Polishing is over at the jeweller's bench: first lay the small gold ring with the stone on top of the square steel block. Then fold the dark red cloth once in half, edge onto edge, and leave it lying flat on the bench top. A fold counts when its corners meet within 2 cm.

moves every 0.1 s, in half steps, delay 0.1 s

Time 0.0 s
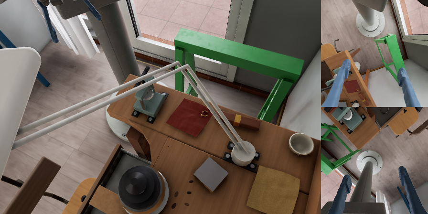C560 R423624390500600500415500448124e347580359 L485614424500600500585500552124e556585448

hold
L501504496500498500500
L505512491499496502493
L509526476498492503500e511516512
L516540461496488505479e516530515
L522554446495482506500
L527564434494478508485
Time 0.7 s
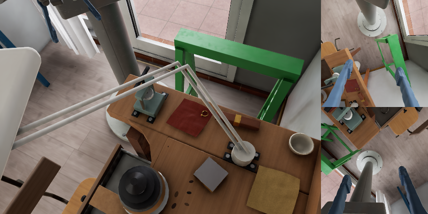C560 R423624390500600500415500448124e347580359 L486617421499600499583502555103e558587449

L529568428493476509500
L527568424493476509485
L528568423494476511500
L527566422494476511485
L528564420494476511500
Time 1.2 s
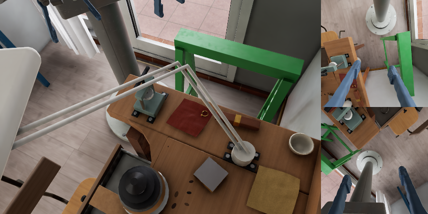C560 R423624390500600500415500448124e347580359 L492630406493600494573509568074e561599451

L526564419494476511485
L526562419494476511500e501556496
L528560417496476512485
L525558417497476510500
L526558416498474512497
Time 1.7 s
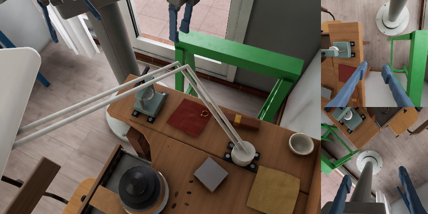C560 R423624390500600500415500448124e347580359 L497643390486598490559517579031e562610451

L524556415498474512500
L526554416498474512500
L524552415498474512500
L524550415500474510500
L523548413501474511500
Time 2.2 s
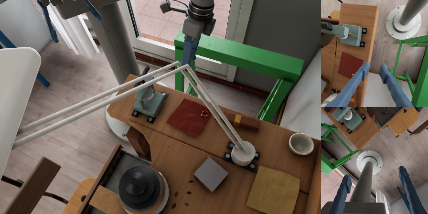C560 R423624390500600500415500448124e347580359 L503655372479597487542521588028e560618447

L523548413503474512500
L521546412503474512500e471536459
L523544413503472512500
L520540417503474512500
L518536422504476511500
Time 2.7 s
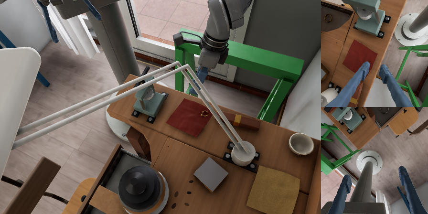C560 R423624390500600500415500448124e347579359 L508665354473595485523521595028e554625439

L514528434504480508500
L510522452503484505500
L506514469500490503500
hold
hold
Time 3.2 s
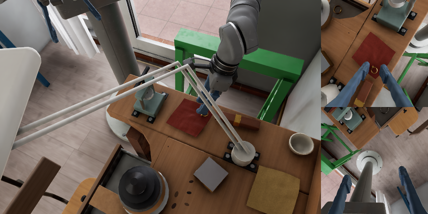C560 R423624390500600500415500448124e347579359 L510671342469594484508519598028e549628431

hold
hold
L500500500500498500500
L501506498504492498500
L502512497511488496500
L504522498515488497500
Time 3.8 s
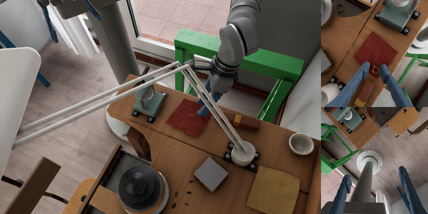C560 R423624390500600500415500448124e347580359 L511671341470594483506519598028e548628431

L504528498520492498500
L506532499520496498500
L506530499518500499500
L504526501516500500500
L504518501511500499500
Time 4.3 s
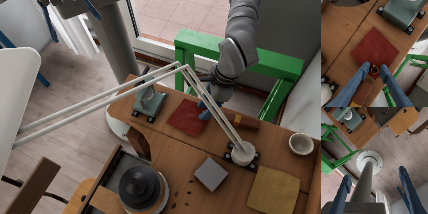C560 R423624390500600500415500448124e347580359 L512677340472596494501507600028e544626426

L503512500508500499500
L502510501
L500510500
L500510500503500500500
hold
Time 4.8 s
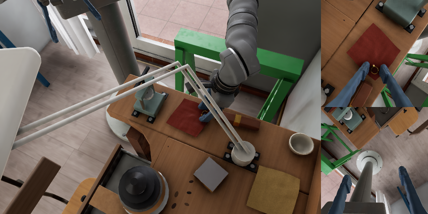C560 R423624390500600500415500448124e347580359 L512679341472596500502501600028e542625423

hold
hold
L502508501500500500490
L502506501500500500490
L502506501500500500490
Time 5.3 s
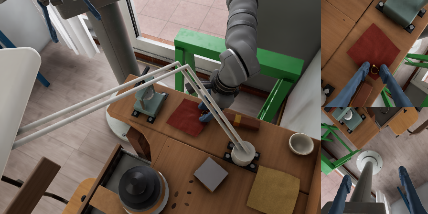C560 R422624390500600500415500448124e347580359 L512679341472596500502500600027e541625422

L500506500500500500492
hold
hold
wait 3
L500500500497500500500
L499494502
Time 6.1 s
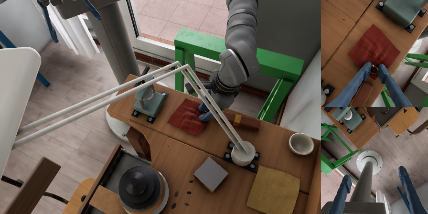C560 R423624390500600500415500448124e347580359 L512680340473596500502500600018e542625423

L499490502493500499500
L499486502490500500500
L495486506490498497500
L490488513492494494500
L485492519493486487500e518516525
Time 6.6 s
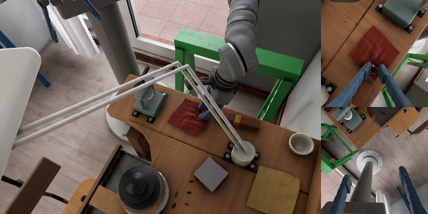C560 R423624390500600500415500448124e347580359 L512678341473596496501505600018e544626425

L479494524492478481500
L479496524492470478500
L478496521491468480500
L484496513493476487500
L492500507498486493500
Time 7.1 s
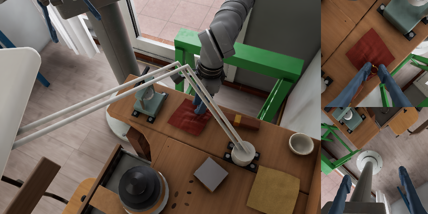C560 R423624390500600500415500448124e347580359 L508676345487598487487512598018e547628430

hold
L500500500
hold
hold
L494500501497486495500
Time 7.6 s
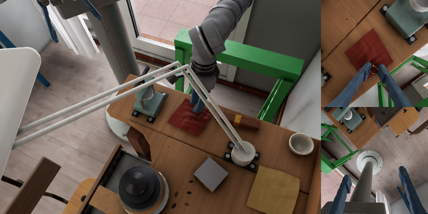C560 R423624390500600500415500448124e347580359 L507676346491598485481513597018e547629430

L489498501493474489500
L485498503491462485500
L484496500490460484500e497484490
L487496497490458487500e496472486
L488494493490458487500e494466482
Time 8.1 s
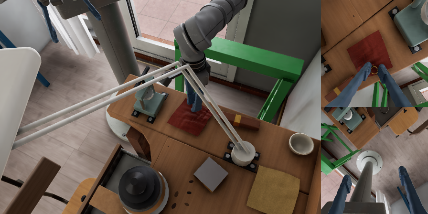C560 R423624390500600500415500448124e347580359 L505676346502598479463520591018e547628430

L490494490489456488500e491466480
L490494487487456490500e487468477
L490496484486456492500e486468476
L491496483487456494500e483468476
L495496481487458494500e482466475
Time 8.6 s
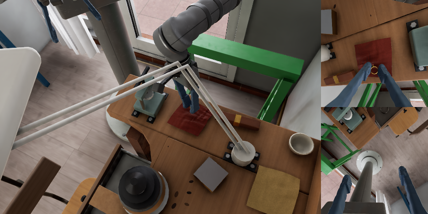C560 R423624390500600500415500448124e347580359 L503675344517595474439531573018e545622425

L496494479485458496500e480468474
L496494476484458495500e477468474
L497494475482458496500e474468472
L496496473482458496500e472470470
L498494473481458498500e471470472
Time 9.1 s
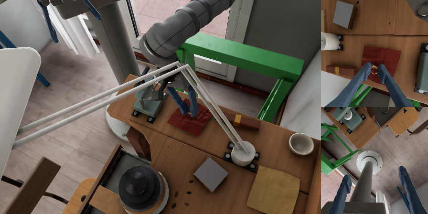C560 R423624390500600500415500448124e347580359 L502674339528591470422540548018e541615420

L498496470481458498500e468472472
L498494470481460498500e468472472
L499496469481460498500e466472473
L501496467478460498500e466474473
L503496467477460500500e464474474
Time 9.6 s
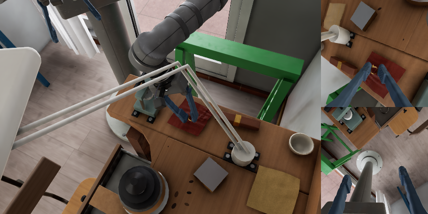C560 R423624390500600500415500448124e347579359 L501673333539587469412545517018e534609414

L502496466477462500500e464476474
L503494464477462500500e463478476
L503494464477462500500e460480476
L504496463476462501500e460482476
L504496463476464501500e459482478
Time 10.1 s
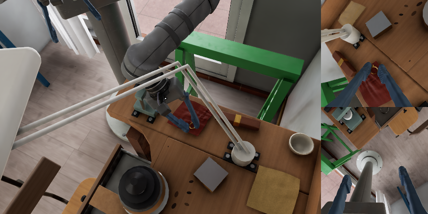C560 R423624390500600500415500448124e347579359 L502672326548582467412545485018e526604409

L506496461475464503500e459484478
L507496459475464503500e456486478
L508496458475466503500e455488477
L509494456475466503500e453490478
L509496456473466502500e452494480
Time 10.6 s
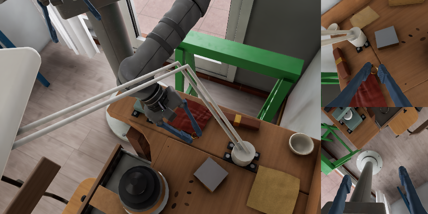C560 R423624390500600500415500448124e347579359 L503671317555577467419538455018e517601404

L511496455472466503500e451496479
L512496453472468503500e449500480
L513496454472468503500e451504481
L516496451472470503500e451514481
L516496451472470506500
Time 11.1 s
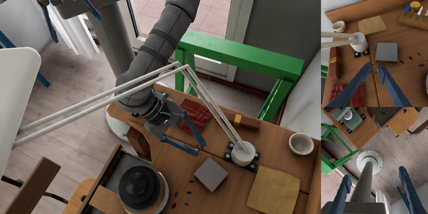C560 R423624390500600500415500448124e347579359 L506671308561572467433525431018e507600400

L520496447472470506500
L521498448472470506500
L524498447473474504500e441532484
L525498453476478504500
L521498461481484505500
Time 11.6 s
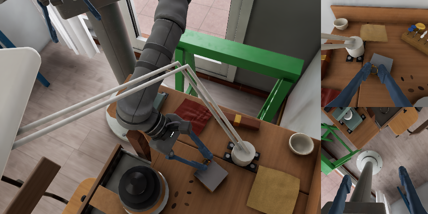C560 R423624390500600500415500448124e347579359 L510670297565568467448508415018e496607396

L517502472486488504500
L511502483
hold
hold
hold
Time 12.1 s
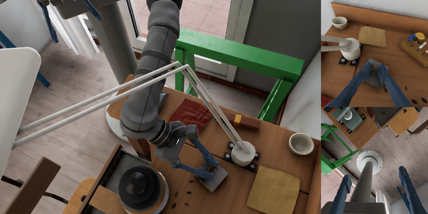C560 R423624390500600500415500448124e347580359 L513670293566567466454500411018e488611395

hold
L500506500
L500512500
L500516500
L500514500500500500513
L500510500
hold
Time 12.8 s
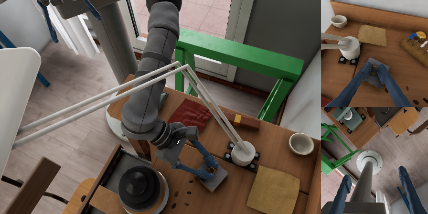C560 R423624390500600500415500448124e347580359 L513672293566567466454500411018e488613395

hold
hold
hold
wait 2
L500496500
L500492500
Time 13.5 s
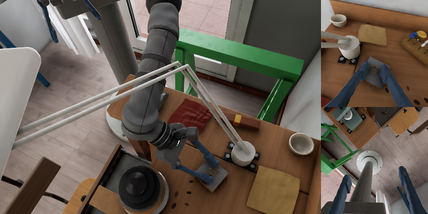C560 R423624390500600500415500448124e347580359 L513673293566567466454500411031e488613395

L497486500499498502500
L490484503495496503500
L479482507488492508500
L467484509481488511500
L460488514475482516500
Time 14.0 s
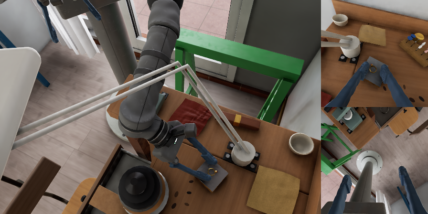C560 R423624390500600500415500448124e347580359 L511670293565567465457496410031e489611395

L454496517472480519500
L454498522471478523500
L454502525472478526500e532468508
L456506529472476529500
L460508534475478528505
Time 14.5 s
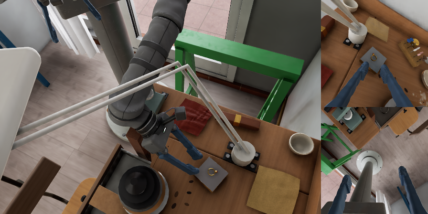C560 R423624390500600500415500448124e347580359 L502669297561569461472472408031e496606396

L465508544478478531500
L469508552481480531509e562478521
L477508564487484533500e573476527
L484510574494492531504
L495510580503502525500
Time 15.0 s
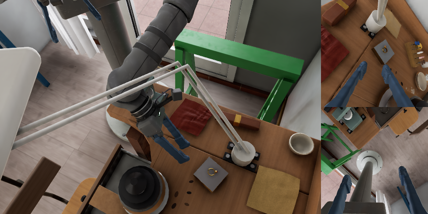C560 R422624390500600500415500448124e347580359 L495671307551575458493455411044e507600400

L504506582512510517504
L512504578519518508500
L517504572523524503503
L519504563525528497500
L519504556527530496503
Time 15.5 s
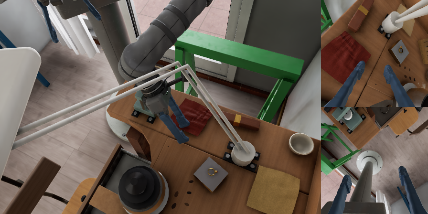C560 R423624390500600500415500448124e347580359 L496672323539583460488462408051e523596408

L517504552526532493500
L518506548525534492500
L518506545526534490500
L516508541524534489500
L515506535524532489500
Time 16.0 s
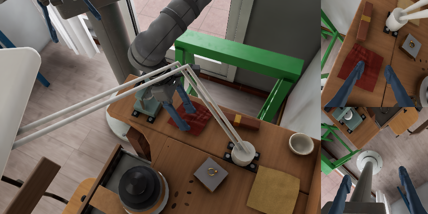C560 R423624390500600500415500448124e347580359 L500673334536587467465480409054e531593413

L514506531522530489500
L511504524517524491500
L506504518512518494500
hold
hold
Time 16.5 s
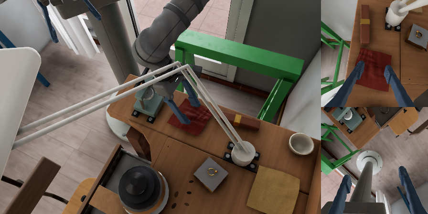C560 R423624390500600500415500448124e347580359 L502674339536589471447494415054e532590416

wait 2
L502506497501504498500
L501514496504506498500
L501522496507506495500
L500522497509504495500
L498520499
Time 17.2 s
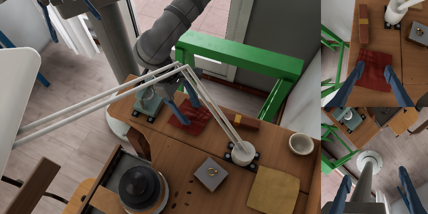C560 R423624390500600500415500448124e347580359 L502676339536589472444497417054e532590415

L500516500
L500514500
L500510500
L500508500
hold
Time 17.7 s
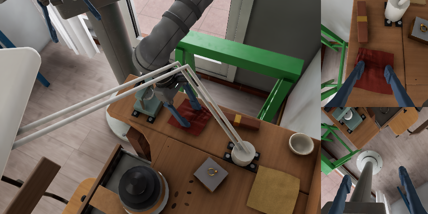C560 R423624390500600500415500448124e347580359 L502679339537589474444500417054e530592413

hold
L503508500500500500490
L503506500500500500490
L504506498500500500490
hold
L505508497500500500490
L504508498500500500490
L507508498500500500490
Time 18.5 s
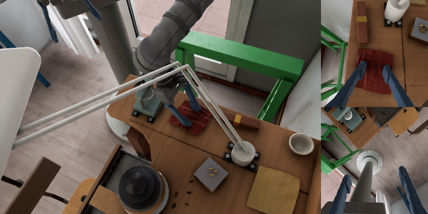C560 R422624390500600500415500448124e347580359 L503679338537589474444500417044e530592414

L507508498501500498490
L506508499501498498490
L504508498500498500490
L504506498500500500490
L506508499500500500490
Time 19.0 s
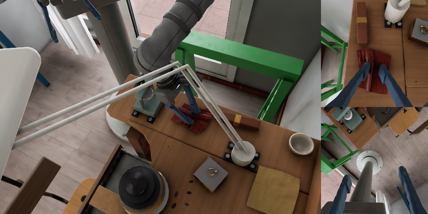C560 R422624390500600500415500448124e347580359 L503679338538589474444500417019e530592413

L504506498500500500493
L503506500500500500493
L503504500
L503504500500500500495
hold
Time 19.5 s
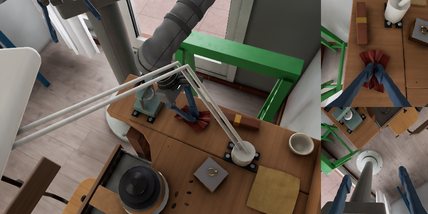C560 R423624390500600500415500448124e347580359 L504679338537589474444500417003e531592414

hold
L500498500495500503500
L500490500489502507500
L500478500480506515500
L497468498473510522500
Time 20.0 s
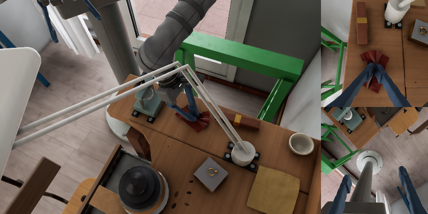C560 R423624390500600500415500448124e347580359 L504679338535589471443496418002e532593415

L495462496466514527500
L491462495465520528500
L489462494466524529500
L487464494468526528500e569532580
L485464493469526529500e562536580
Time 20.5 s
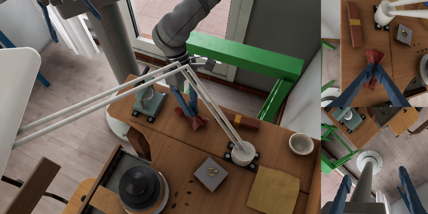C560 R423624390500600500415500448124e347580359 L502671337514584448437467429002e547596428

L482468493469528532500e554542576
L481474492471528533500
L479478491473528534500
L479484491473526534500
L479488491475528534500
